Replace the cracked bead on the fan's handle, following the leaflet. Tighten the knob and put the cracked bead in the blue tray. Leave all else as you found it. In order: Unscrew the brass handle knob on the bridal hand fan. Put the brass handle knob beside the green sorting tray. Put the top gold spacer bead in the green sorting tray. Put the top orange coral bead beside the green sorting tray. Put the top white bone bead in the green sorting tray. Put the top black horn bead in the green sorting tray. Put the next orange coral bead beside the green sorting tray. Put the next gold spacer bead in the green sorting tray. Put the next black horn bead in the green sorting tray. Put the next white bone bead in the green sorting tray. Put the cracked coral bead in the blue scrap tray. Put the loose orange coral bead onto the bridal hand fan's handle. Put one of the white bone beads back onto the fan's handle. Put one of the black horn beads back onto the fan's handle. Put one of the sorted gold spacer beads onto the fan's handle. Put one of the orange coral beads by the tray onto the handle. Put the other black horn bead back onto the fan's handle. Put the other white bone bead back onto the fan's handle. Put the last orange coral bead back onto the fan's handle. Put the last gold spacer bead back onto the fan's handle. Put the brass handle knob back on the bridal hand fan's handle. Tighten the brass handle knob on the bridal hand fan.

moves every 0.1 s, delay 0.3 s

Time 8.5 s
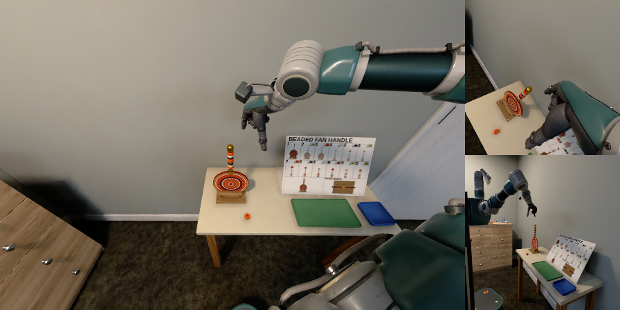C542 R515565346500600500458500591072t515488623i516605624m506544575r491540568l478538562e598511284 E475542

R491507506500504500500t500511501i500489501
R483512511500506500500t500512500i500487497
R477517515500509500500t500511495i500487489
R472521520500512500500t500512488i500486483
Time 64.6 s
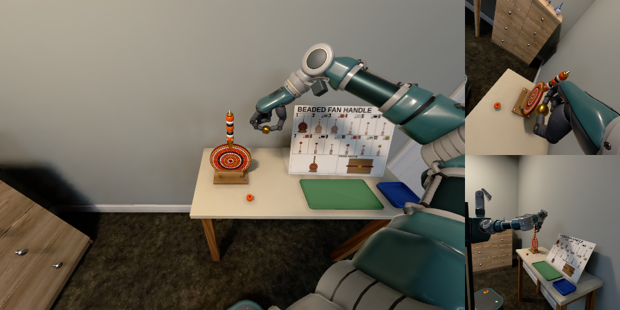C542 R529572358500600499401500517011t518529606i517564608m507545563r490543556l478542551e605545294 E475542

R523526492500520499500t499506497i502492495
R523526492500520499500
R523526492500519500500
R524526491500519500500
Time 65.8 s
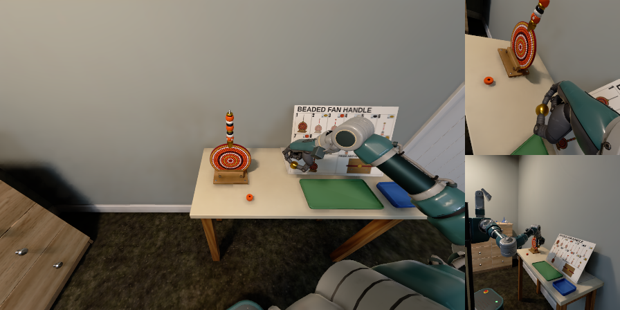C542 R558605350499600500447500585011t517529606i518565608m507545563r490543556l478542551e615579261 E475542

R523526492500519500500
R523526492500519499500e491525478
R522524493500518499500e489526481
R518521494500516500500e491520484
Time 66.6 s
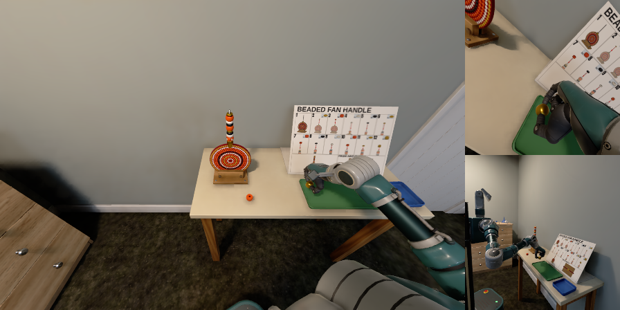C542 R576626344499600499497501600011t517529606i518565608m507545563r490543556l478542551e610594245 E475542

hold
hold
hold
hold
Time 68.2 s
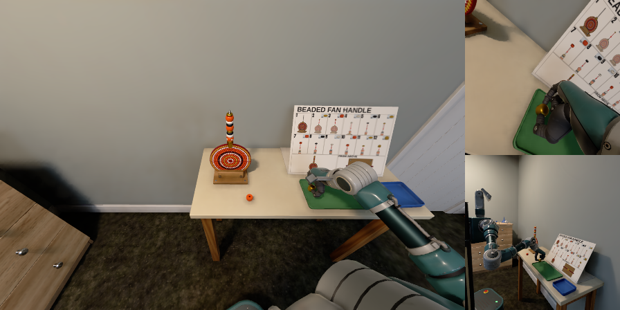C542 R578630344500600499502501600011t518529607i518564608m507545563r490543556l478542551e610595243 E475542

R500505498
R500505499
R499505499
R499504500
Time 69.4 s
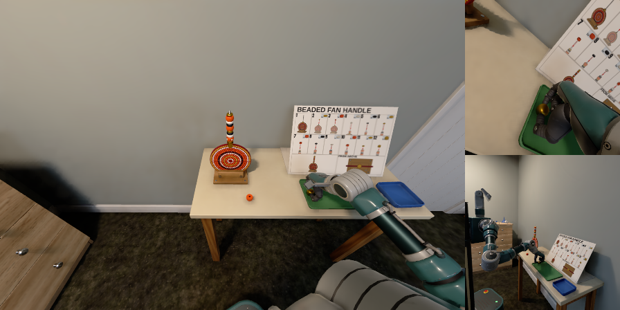C542 R578635343500600499502501600011t518529607i518564608m507545563r490543556l478542551e609596242 E475542

hold
R499499499500501500500t500505498i501493497
Rt500502499i501497499
Rt500499500i500501500
R499498500
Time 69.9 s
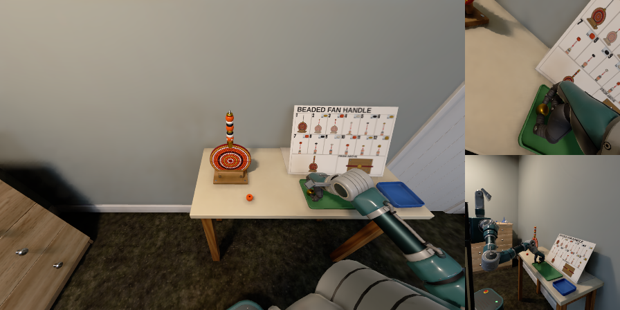C542 R578635343500600499502501600011t518529606i518565608m507545563r490543556l478542551e609596242 E475542

R499493500t500498500i500502500
R498485500t500497500i500502500
R490473503500501502500t499496500i499504500m500500502r500499501l500499501
R481464506500501504500m500499506r500497503l500500503
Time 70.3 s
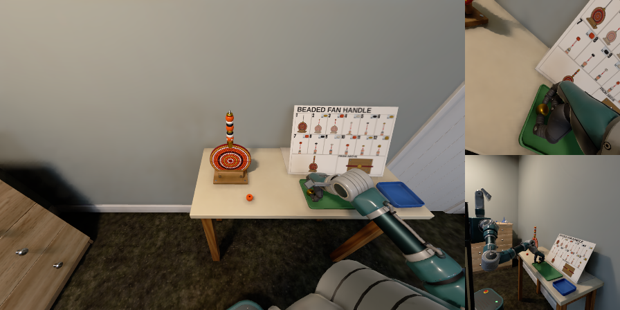C542 R578634343500600499503501600013t518528607i518566608m507545563r490543556l478542551e609596242 E475542

R471459510500500505500m500498507r500498506l501498505
R464458512500499506500i500501500m500499507l500499503e507485535
R460457513501499507500m500500505r500500503l501498505e506481539
R460458512500500508500m500501504r500500502
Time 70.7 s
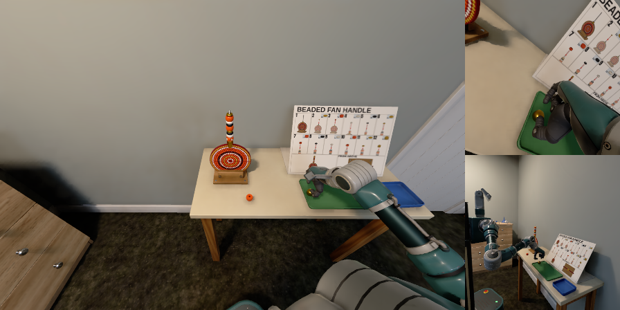C542 R573623344496600500504501600018t517524607i517570608m507544567r490541558l478541553e610594249 E475542

R460458512500500508500r500500502l501499503
R460458512500500508500r500500502l500500502
R460458512500500508500r500500502
R460458512500499508500r500500502
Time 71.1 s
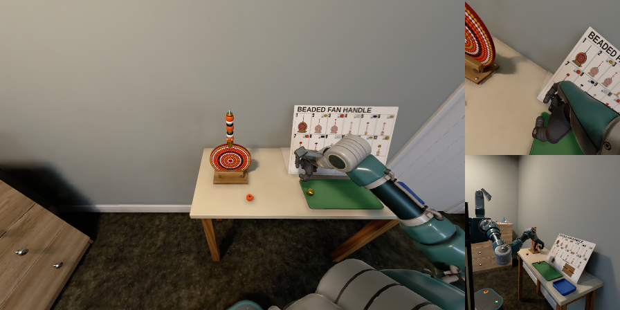C542 R557605349487599500503501600019t517524607i517570608m507544573r490540563l479539558e612585266 E475542

R460458512501499507500
R460458512501500507500
R460457511500500508500
R461457512500500508500
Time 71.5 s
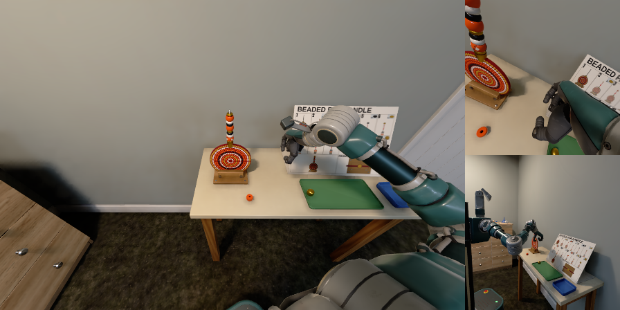C542 R541588354477597500503501600019t517524607i517570608m507544574r490540565l478539560e612567281 E475542

R461458512500499508500
R460459511501499508500e481455518
R459463510501500508500e479459516
R458470508500500507500e477464516
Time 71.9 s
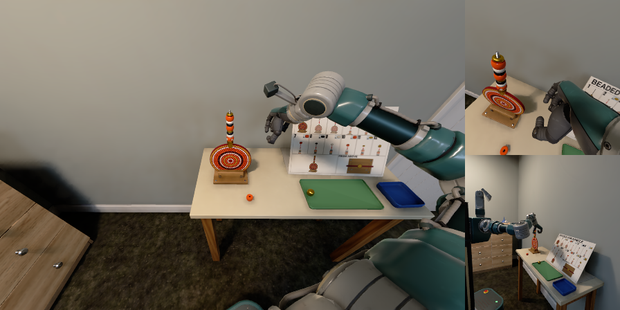C542 R524571360467594500503501600019t517524607i517570608m507544574r490540566l478539560e607542291 E475542

R458480506
R459491503
R467498500
R478500499501500501500
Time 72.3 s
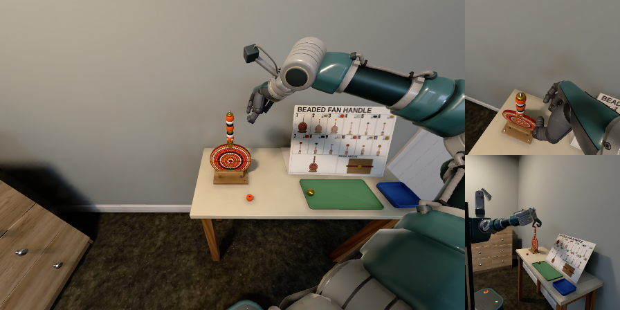C542 R507557364458591500502501600019t517524607i517570608m507544574r490540566l478539560e597526298 E475542

R490501498
hold
hold
R500499499
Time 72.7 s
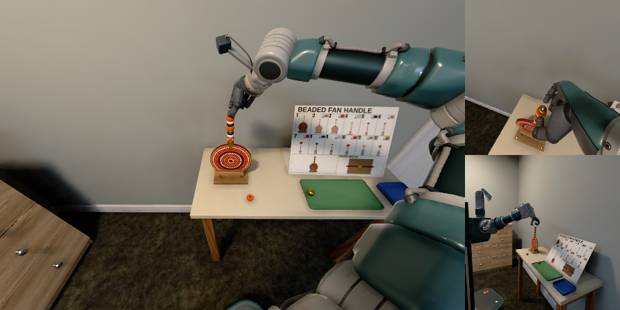C542 R496556365458591500502501600019t517524607i517570608m507544574r490540566l478539560e590519301 E475542

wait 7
R500500497
R501501496
R502502495
R502503496
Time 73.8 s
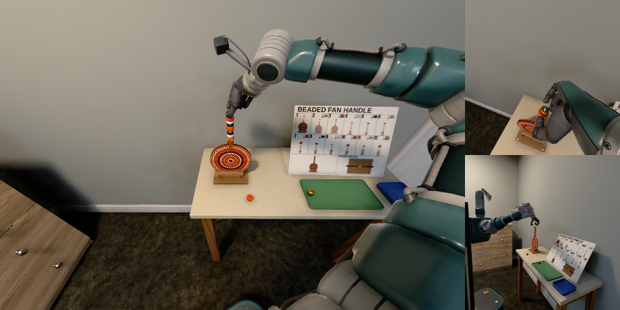C542 R496556365457590501502500600019t517524607i517570608m507544574r490540566l478539560e590519301 E475542

R501504497
R500504498
R499504498
R499504498
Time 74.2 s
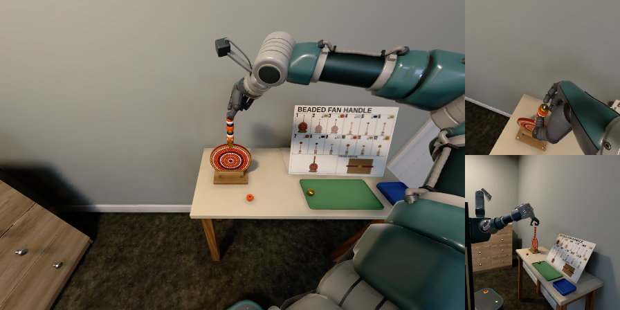C542 R496557363457590501502500600019t517524607i517570608m507544574r490540566l478539560e591520301 E475542

R499504499
R500499499
hold
hold
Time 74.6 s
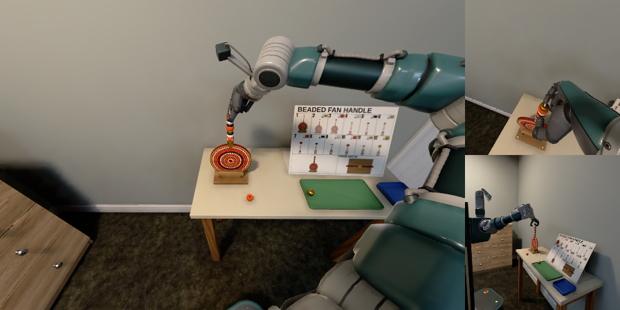C542 R496559363457590501502500600019t517524607i517570607m507544574r490540566l478539560e591521301 E475542

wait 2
Ri499501500
hold
R500499501
R500499505
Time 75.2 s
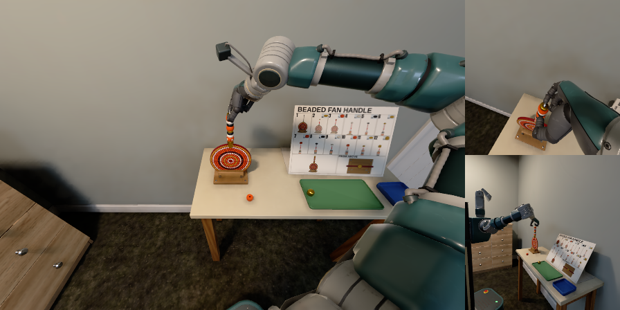C542 R497559363457590501502500600019t517524607i517570608m507544574r490540566l478539560e591520301 E475542

R501500509
R502502510i500499500
R502504506
R500506501
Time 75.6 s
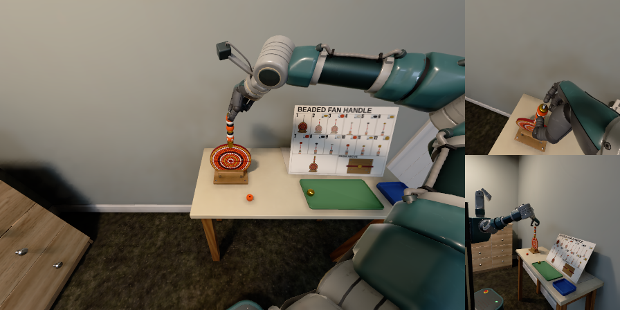C542 R497559366457590501502500600019t517524607i517571608m507544574r490540566l478539560e591520301 E475542

hold
hold
hold
hold
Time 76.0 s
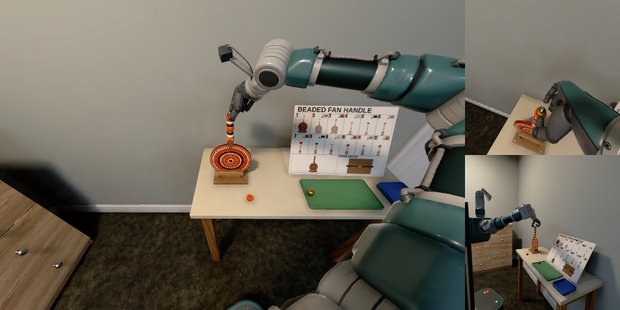C542 R497561367457590501502501600019t517523607i517570608m507544574r490540566l478539560e590521302 E475542

hold
R500499498t500505500i500495500
R500499498500501500500
Ri501495500
Ri501495500
Ri501495500
Rt500502500i500495500
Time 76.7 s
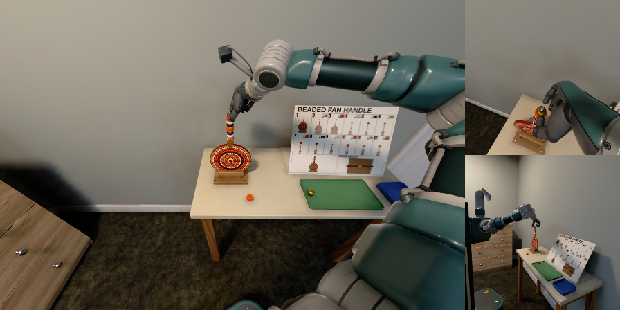C542 R497560367457590501503500600013t517527607i517566608m507544574r490540566l478539560e591521302 E475542

Rt500503500i500495500
Rt500500499i500499500
Rt501502498i501498498m500500499r500500499l501500499
Rt501503498i501497497m500500497r500500497l501500497
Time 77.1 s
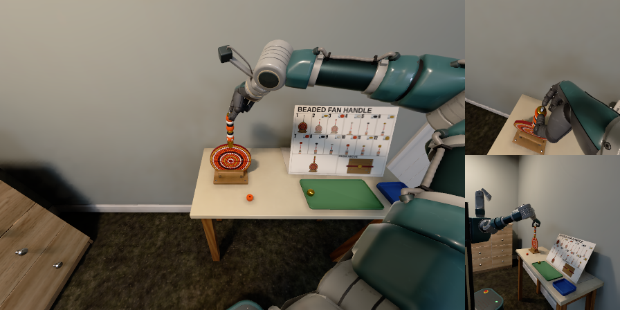C542 R497560367457590501503500600008t517529607i518561608m507544574r490540566l478539560e590521302 E475542

Rt501505499i501495498
R500499499m500500497r500500497
R500498499t500503498m500500497r500500497l500500498
Rm500500497l500500498
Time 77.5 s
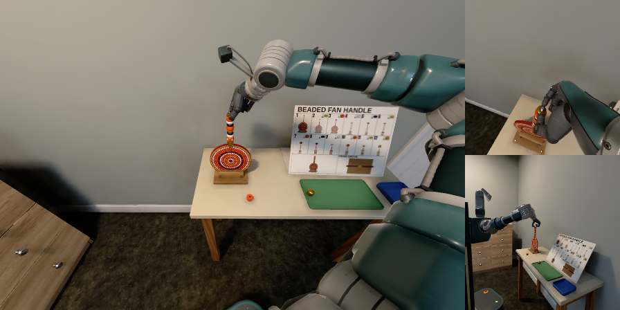C542 R497560367457590501503500600008t518530606i518561608m507544571r490540563l479539557e590521302 E475542

R499498499t499501498i500496498m500500497r500501497l500500498
R499497499l500501498
R499493499r500501499l500501499
R500488498
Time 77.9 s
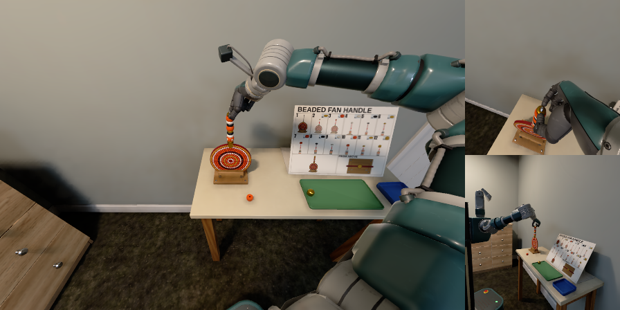C542 R498560367457590501503501600008t518530607i518561608m507544568r490540560l479539555e591521302 E475542

R500482499
R502478498
R512478496
R525484493
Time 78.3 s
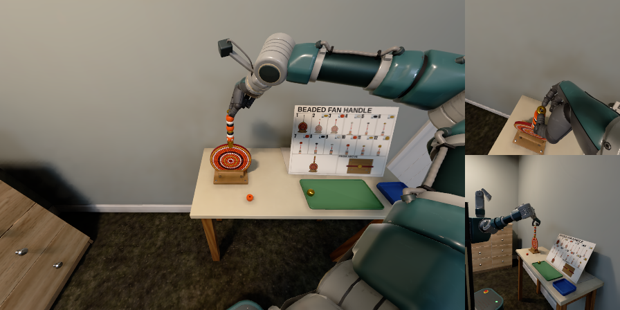C542 R498556367457590501503501600008t517529606i518561608m507544567r490541559l478540554e590519301 E475542

R538501490500501500500
R543518488
R542532488500502499500t500502499m500500501r500500501
R539537489500502499500
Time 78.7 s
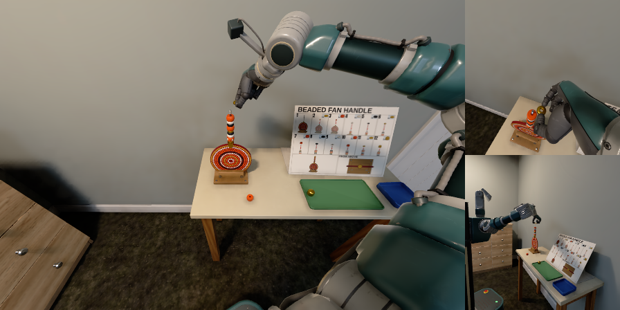C542 R507550365457590501504500600008t517529606i518561608m507544567r490541559l478540554e597523297 E475542

R537540489500502500500
R537540489500502500500m500500499r500501500
R537540489e513571475
R537540489500502499500e508568471
